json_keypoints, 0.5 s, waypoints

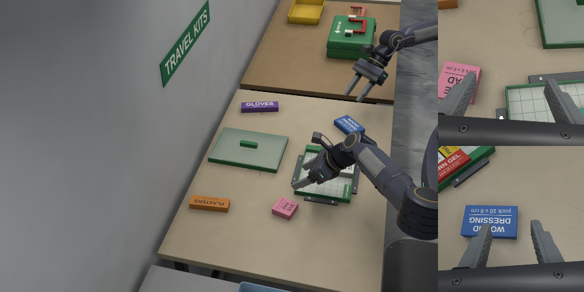R 421 -251 101, 46 54 -70, 77 -64 0, 46. L 534 174 80, 69 -13 -72, -18 -98 0, 81. Base. Camera 398 1289 1117, 25 -73 -63, -96 -28 -6
{"right": {"points": [365.9, -316.4, 185.5, 395.5, -230.0, 101.1, 445.7, -272.2, 101.0]}, "left": {"points": [452.2, 189.2, 166.4, 525.4, 124.3, 80.6, 543.5, 223.3, 80.2]}, "base": [0.0, 0.0, 0.000]}

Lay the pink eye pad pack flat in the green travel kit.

{"right": {"points": [365.9, -316.2, 185.2, 395.6, -229.9, 100.7, 445.7, -272.1, 100.6]}, "left": {"points": [480.9, 276.8, 162.2, 545.8, 204.6, 75.6, 574.9, 300.9, 75.5]}}
